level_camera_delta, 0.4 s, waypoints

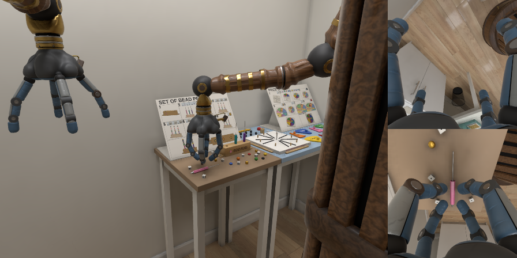R 34 363 832, 0 100 0, -21 0 -98, 34, tips 0 -27 179, 27 0 179, 0 27 179, -27 0 179. L -359 135 587, 0 100 0, 79 0 62, 195, tips 0 110 179, 110 0 179, 0 -110 179, -110 0 179. Base. Camera 1225, -1 28 96, 100 2 0

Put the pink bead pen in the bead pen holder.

R501545500499500501500t500501500i500500500r500500500 L500500500 B500500500
